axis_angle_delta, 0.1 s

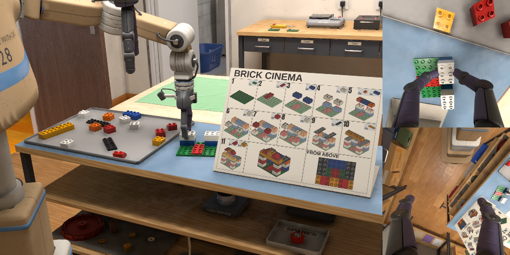R 375 -165 409, 0 0 -100, 0 100 0, 126, tips 0 -74 146, 0 74 147. L 483 351 45, 0 2 -100, 23 97 2, 24, tips 0 21 144, 0 -20 145. Base. Camera 444 -1044 594, 3 93 -36, 100 -6 -5

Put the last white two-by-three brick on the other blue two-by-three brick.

right position: 0.1 0.1 0.0
left position: -0.2 0.1 -0.2; rotation: -0.04 1.00 -0.06 0.3; gripper: 1.0; thumb: 0.0 -0.8 -0.3; index: 0.0 1.3 -0.4
base: 0.0 0.0 0.0
